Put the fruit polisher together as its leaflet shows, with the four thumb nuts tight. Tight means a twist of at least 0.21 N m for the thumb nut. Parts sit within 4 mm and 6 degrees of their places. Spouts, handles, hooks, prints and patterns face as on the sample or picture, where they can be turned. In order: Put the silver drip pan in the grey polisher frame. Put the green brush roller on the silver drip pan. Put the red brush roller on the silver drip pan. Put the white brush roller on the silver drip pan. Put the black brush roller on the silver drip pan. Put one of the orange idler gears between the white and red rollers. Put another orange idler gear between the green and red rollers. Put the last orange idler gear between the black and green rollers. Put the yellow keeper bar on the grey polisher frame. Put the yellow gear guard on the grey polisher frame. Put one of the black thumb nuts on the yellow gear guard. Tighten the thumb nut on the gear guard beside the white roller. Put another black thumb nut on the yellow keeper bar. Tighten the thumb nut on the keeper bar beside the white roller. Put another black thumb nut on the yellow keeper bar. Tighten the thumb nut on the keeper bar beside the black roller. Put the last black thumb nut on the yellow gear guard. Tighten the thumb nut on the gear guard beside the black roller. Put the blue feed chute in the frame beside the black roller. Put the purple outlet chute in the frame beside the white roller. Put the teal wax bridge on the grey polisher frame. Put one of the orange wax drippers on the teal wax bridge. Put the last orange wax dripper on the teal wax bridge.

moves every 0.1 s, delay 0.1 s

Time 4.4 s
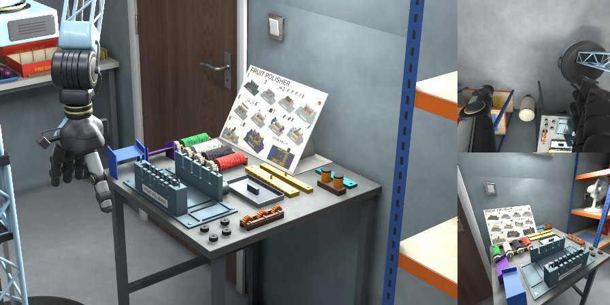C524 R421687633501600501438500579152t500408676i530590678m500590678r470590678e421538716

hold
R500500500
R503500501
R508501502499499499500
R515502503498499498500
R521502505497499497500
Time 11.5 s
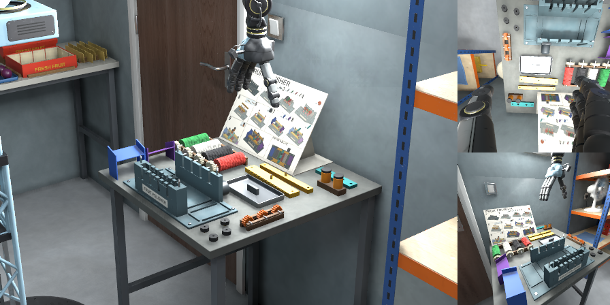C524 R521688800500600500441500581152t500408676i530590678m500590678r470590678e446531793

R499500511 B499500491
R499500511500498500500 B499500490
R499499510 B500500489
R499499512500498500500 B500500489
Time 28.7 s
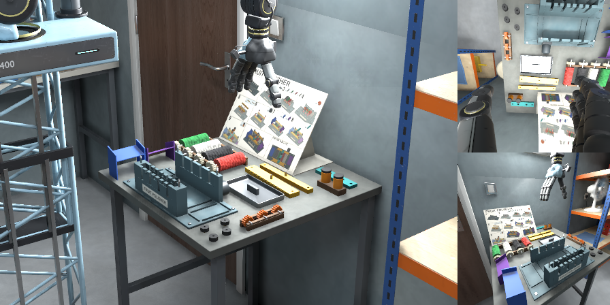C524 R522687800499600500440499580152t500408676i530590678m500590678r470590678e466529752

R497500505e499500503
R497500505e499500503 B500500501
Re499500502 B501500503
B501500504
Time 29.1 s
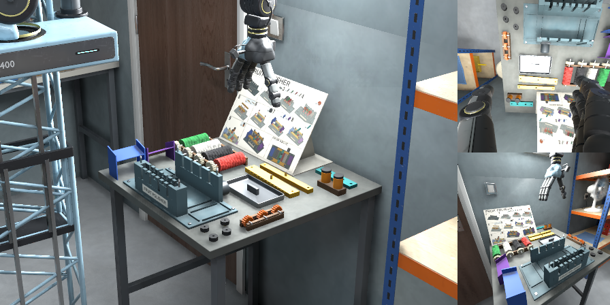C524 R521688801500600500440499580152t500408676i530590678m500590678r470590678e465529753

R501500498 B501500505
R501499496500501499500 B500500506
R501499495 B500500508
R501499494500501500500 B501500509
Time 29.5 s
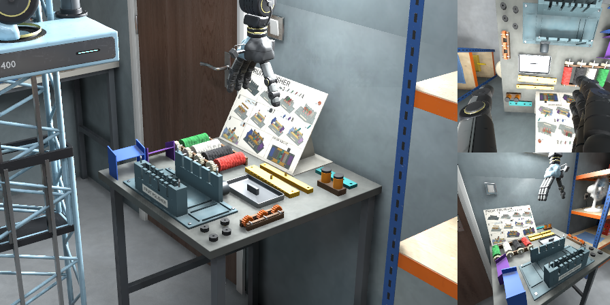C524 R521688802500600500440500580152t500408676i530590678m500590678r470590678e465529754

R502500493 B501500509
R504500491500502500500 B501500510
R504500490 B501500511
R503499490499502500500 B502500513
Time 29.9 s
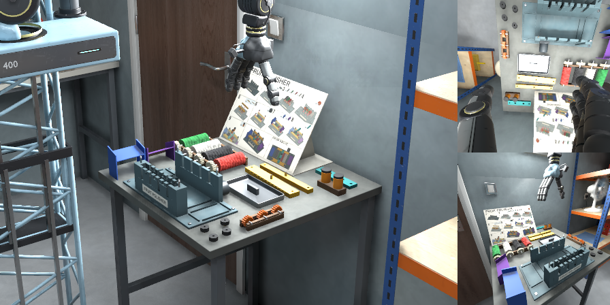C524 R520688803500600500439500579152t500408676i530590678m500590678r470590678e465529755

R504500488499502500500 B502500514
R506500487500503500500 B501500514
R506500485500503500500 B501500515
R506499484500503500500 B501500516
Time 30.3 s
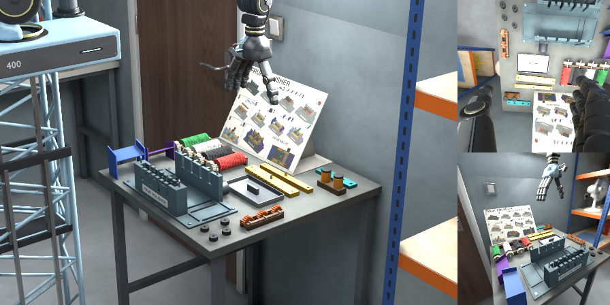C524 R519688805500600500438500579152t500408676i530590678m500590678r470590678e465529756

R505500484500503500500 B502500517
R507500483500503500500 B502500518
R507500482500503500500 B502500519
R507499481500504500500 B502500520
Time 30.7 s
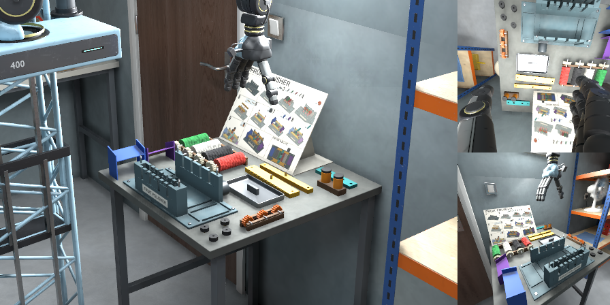C524 R519688806500600500438500579152t500408676i530590678m500590678r470590678e465528757

R507500480500504500500 B502500520
R508500479500504500500 B502500521
R509500478500504500500 B502500521
R509499478500504500500 B503500522
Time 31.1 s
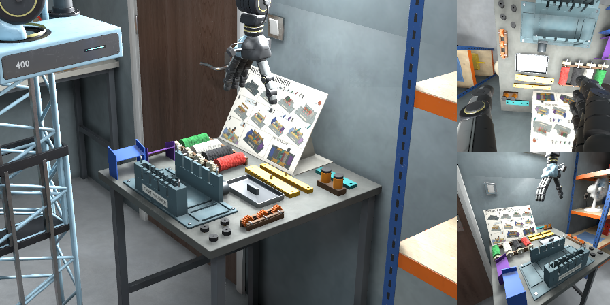C524 R518688806500600500438500578152t500408676i530590678m500590678r470590678e466528758

R510499477500504500500 B503500523
R510499477500504500500 B502500524
R510500476500505500500 B502500524
R509500476500505500500 B502500525
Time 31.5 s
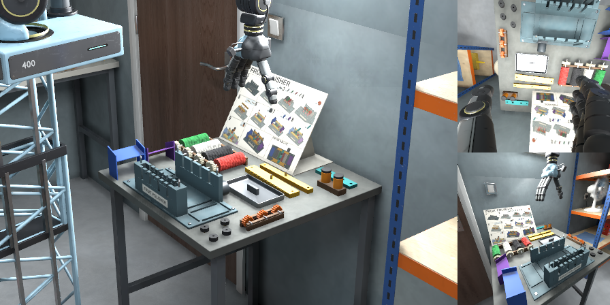C524 R518687806500600500437500578152t500408676i530590678m500590678r470590678e466527759

R510500474500505500500 B503500525
R511499473500505500500 B503500525
R511499473500505500500 B503500526
R511499473500505500500 B502500527
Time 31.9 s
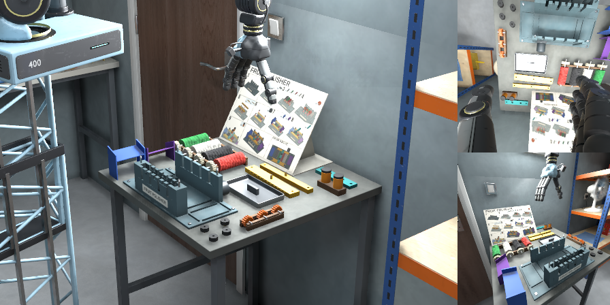C524 R518688807500600500437500578152t500408676i530590678m500590678r470590678e467526759

R511500473500505500500 B503500527
R512500472500505500500 B503500526
R513500470500505500500 B503500526
R512500471500506500500 B502500527
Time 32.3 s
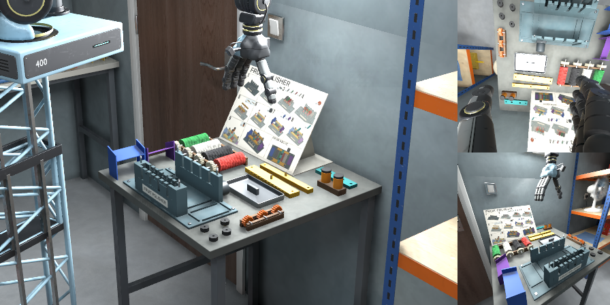C524 R518687808500600500437500578152t500408676i530590678m500590678r470590678e468525760

R511500472500506500500e503497489 B503500527
R511500472499505500500e503497490 B503500527
R512500471499505500500 B503500527
R512500470500506500500 B503500527
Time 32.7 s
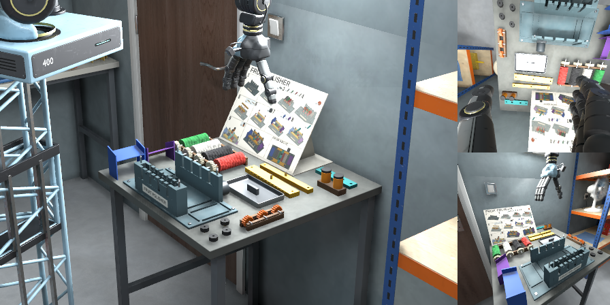C524 R518687807500600500437500578152t500408676i530590678m500590678r470590678e468524762

R512499471500506500500 B503500527
R512499471500505500500 B503500527
R512500471500505500500 B502500527
R512500471500505500500 B502500526
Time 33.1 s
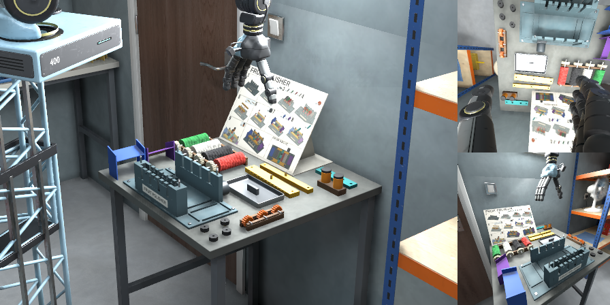C524 R518687807500600500437500578152t500408676i530590678m500590678r470590678e469524763

R512499471500506500500 B502500526
R512499472500505499500 B503500526
R512500472500505499500 B503500526
R512500472500505500500 B503500525
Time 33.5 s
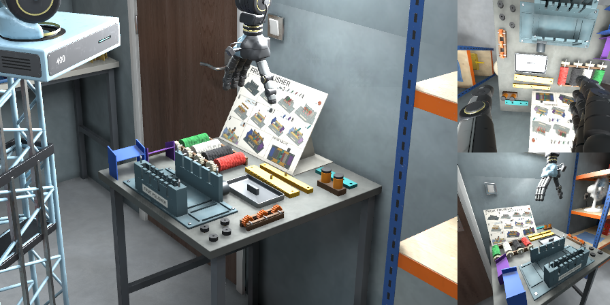C524 R518687807500600500437500578152t500408676i530590678m500590678r470590678e469523764

R511500472500506500500 B503500524
R511499472500505500500 B502500524
R511500473500505500500 B502500524
R511500475500505500500 B502500523
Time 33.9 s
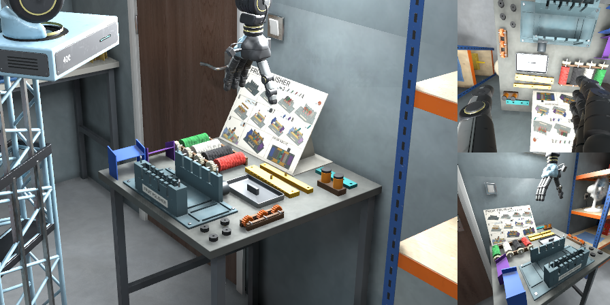C524 R518687806500600500438500578152t500408676i530590678m500590678r470590678e470522764

R510500475499505500500 B503500522
R511500475499504500500 B502500522
R510499475500504500500 B502500521
R510499476500505500500e504498488 B502500520
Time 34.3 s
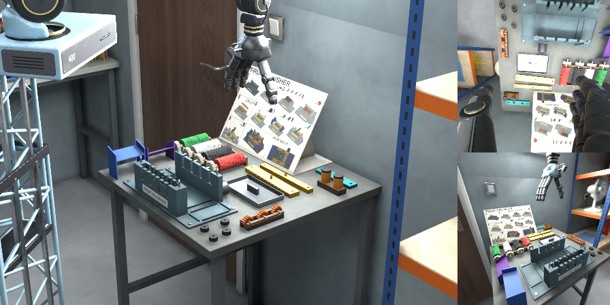C524 R519688805500600500438500578152t500408676i530590678m500590678r470590678e471521765

R510499476500505500500e503498490 B502500519
R509500478500504500500 B502500519
R508500479500504500500 B502500518
R508500480500504500500 B502500517
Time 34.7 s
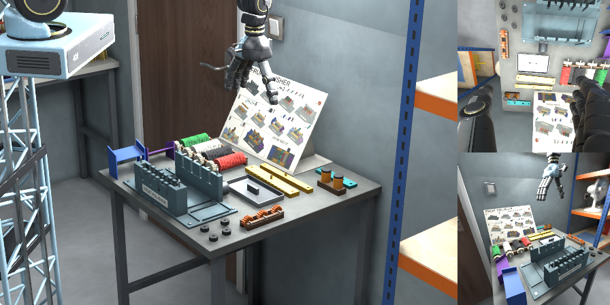C524 R519687804500600500439500579152t500408676i530590678m500590678r470590678e471521766

R508500480500503500500 B502500516
R508500481500503500500 B502500515
R507499483500503500500 B501500514
R507499484500503500500 B501500514
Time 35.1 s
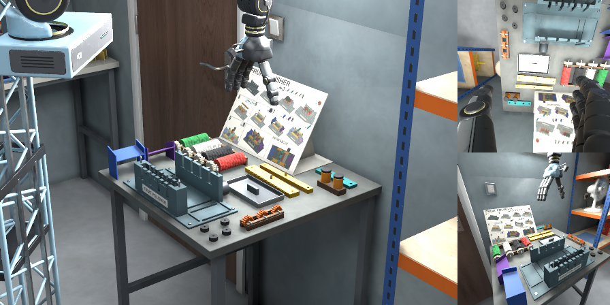C524 R519688804500600500439500579152t500408676i530590678m500590678r470590678e472520766

R506499484500503500500 B501500513
R506500485500503500500 B502500511
R507501485500503500500 B501500510
R506500487500502500500 B501500509
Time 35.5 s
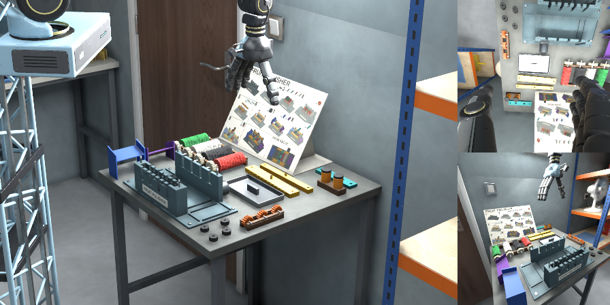C524 R520687803500600500439500580152t500408676i530590678m500590678r470590678e472520766

R504500489500502500500 B501500508
R504499490500502500500 B501500507
R504500490500502500500 B500500506
R504500491 B500500505
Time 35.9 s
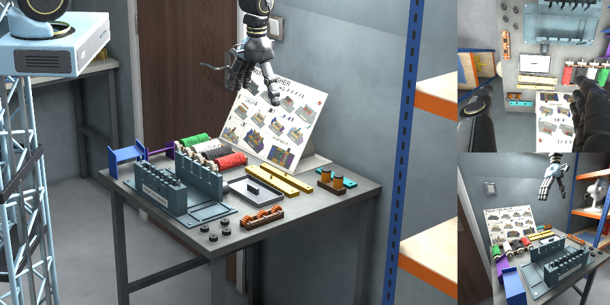C524 R521687802500600500440500580152t500408676i530590678m500590678r470590678e473520765

R502500493500501500500 B500500504
R502500495
R502500495500501500500 B500500502
R502500496
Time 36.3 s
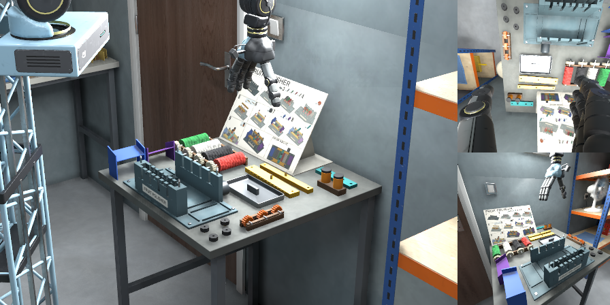C524 R521688801500600500440500580152t500408676i530590678m500590678r470590678e473519764

R501499496500501500500
R501500497
hold
hold
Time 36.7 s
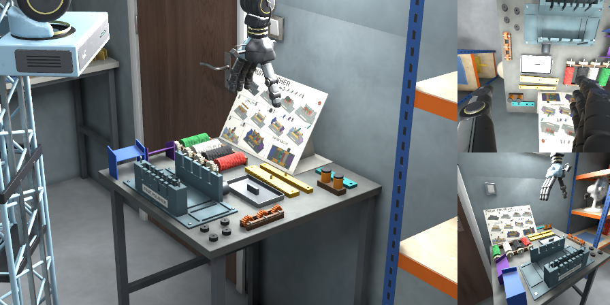C524 R521687799500600500441500581152t500408676i530590678m500590678r470590678e474519764

R500499500
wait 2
R500500500
hold
Rt500501500i500499500m500499500r500499500
R496500505t500504500i500496500m500496500r500496500
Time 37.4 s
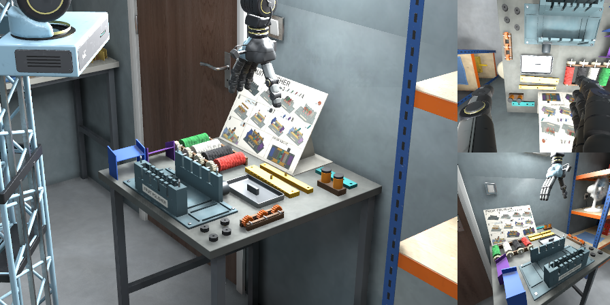C524 R522687799500600500441500581152t500408676i530590678m500590678r470590678e474519764

R492500512500499500500t500507500i500492500m500492500r500492500
R492499512t500510500i500491500m500491500r500491500
Rt500510499i500490499m500490499r500490499
R500500500t500509499i500490499m500490499r500490499
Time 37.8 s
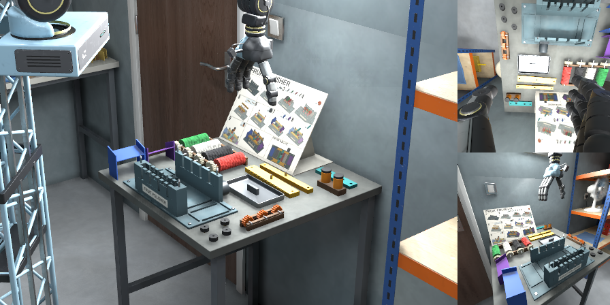C524 R519687803500600500440500580140t500417677i530581679m500581679r470581679e472519766

Rt500507500i500490500m500490500r500490500
R500500500t500506500i500490500m500490500r500490500
Rt500507500i500489500m500489500r500489500
Rt500507500i500488500m500488500r500488500
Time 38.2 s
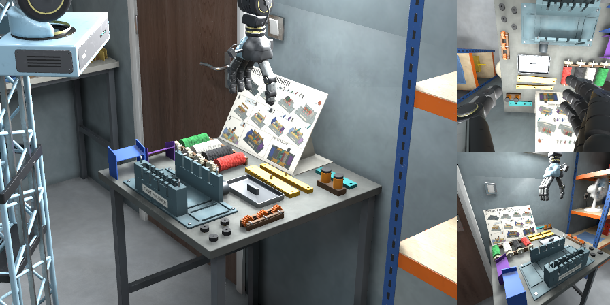C524 R519687803500600500440500580119t500425676i530568678m500568678r470568678e472519766

Rt500508499i500488500m500488500r500488500
Rt500508499i500489500m500489500r500489500e497501501
R500499500t500509500i500489500m500489500r500489500
Rt500509500i500489500m500489500r500489500e496502498
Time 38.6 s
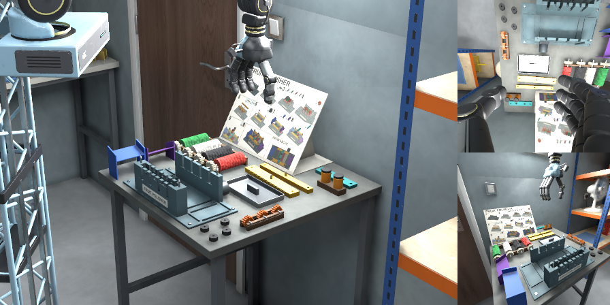C524 R519687803500600500440500580096t500434676i530554678m500554678r470554678e472519766

Rt500510500i500488500m500488500r500488500e496503497
Rt500511500i500495500m500495500r500495500e495505496
Rt500511500i500495500m500495500r500495500e494504496
Rt500510500e493505495
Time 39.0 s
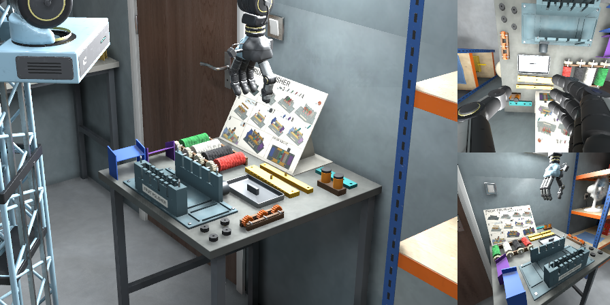C524 R519687803500600500440500580074t500445676i530543678m500543678r470543678e470520765

Rt500511500e493506495
Rt500504500i500497500m500497500r500497500e492507494
Rt500501500i500499500m500499500r500499500e491507494
Rt500502500e491508494
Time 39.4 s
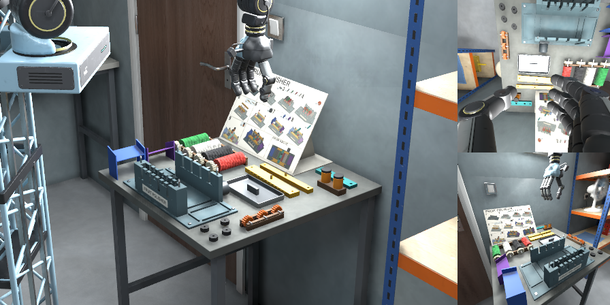C524 R519687803500600500440500580062t500454676i530540678m500540678r470540678e467523763

Rt500505500i500499500m500499500r500499500e491508493
R500499500t500511498i500495499m500495499r500495499e490509493
Rt500502500i500501500m500501500r500501500e490510493
Re490510493
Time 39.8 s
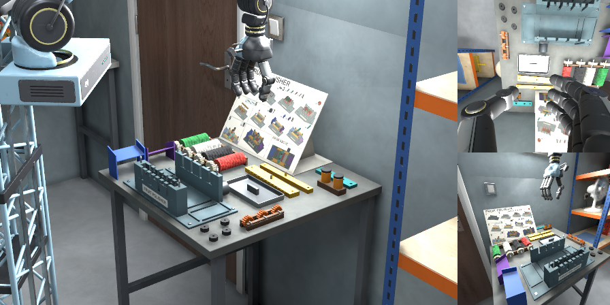C524 R519687803500600500440500580054t500460675i530538678m500538678r470538678e464526760

Re490510494
Re490511494
Re490511494
Re490511494
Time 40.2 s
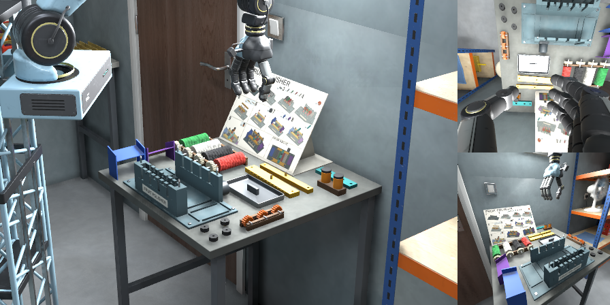C524 R519687803500600500440500580059t500458676i530540678m500540678r470540678e459530758

R500500500e490511494
Re490512494
Re490513494
Re490513494
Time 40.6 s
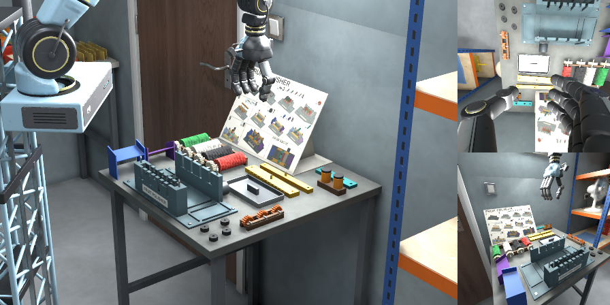C524 R519687803500600500440500580059t500458676i530540678m500540678r470540678e455534755

Re490513494
Re490513494
R500500500e490514495
Re490514495
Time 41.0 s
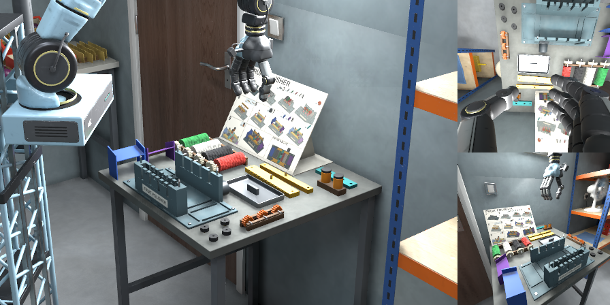C524 R519687803500600500440500580059t500458676i530540678m500540678r470540678e451540753

Re490514495
Re491514495
Re493512496
R500501500e495510497
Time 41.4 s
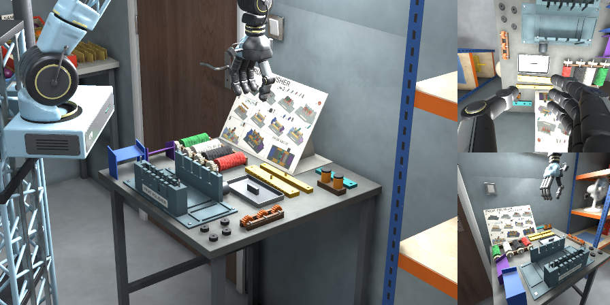C524 R519687803500600500440500580059t500458676i530540678m500540678r470540678e447545750

Re496508498
Re496507498
hold
Re498504499
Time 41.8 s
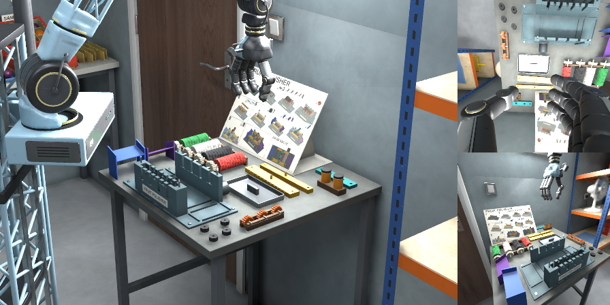C524 R519687803500600500440500580059t500458676i530540678m500540678r470540678e444548749

hold
hold
hold
hold
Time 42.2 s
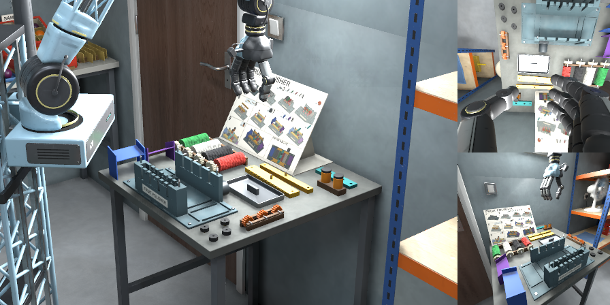C524 R519687803500600500440500580059t500458676i530540678m500540678r470540678e444549749

hold
R500503500e500503500
R500506500e500507500
R500511499e500512500
R500515499e500515500
